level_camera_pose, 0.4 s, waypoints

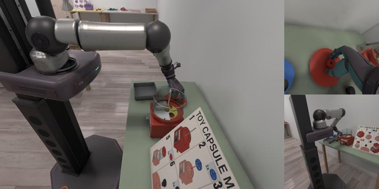R 229 546 676, 0 100 0, 63 0 -78, 35, tips 15 21 125, 24 71 125, 6 71 125, -10 43 56, -22 41 51. Base. Camera 1293, 2 61 79, 100 -3 0
R557637419500600500563500422035t500500500i500500500m500500500r500500500l500500500 B500500500

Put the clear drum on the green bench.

R557637419500600500563500422049t500494500i500508500m500509500r500498506l501498506
